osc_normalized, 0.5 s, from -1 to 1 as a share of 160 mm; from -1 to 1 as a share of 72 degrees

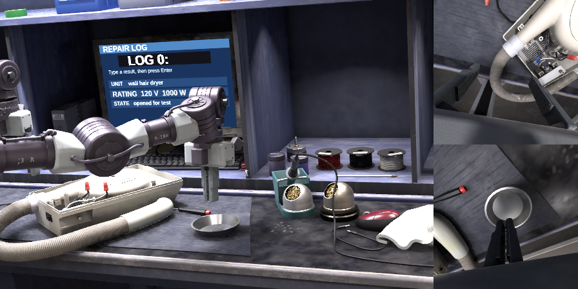R 575 -550 986, -15 0 -99, -27 -96 4, 5. L 508 -80 1078, 0 0 -100, 0 -100 0, 104. Camera -829 -1184 1507, 89 38 -24, 37 -92 -10

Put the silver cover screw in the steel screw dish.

[-0.034, -0.040, -0.151, 0.000, 0.000, 0.000, 1.00, 0.000, 0.000, 0.000, 0.000, 0.000, 0.000, -1.00]
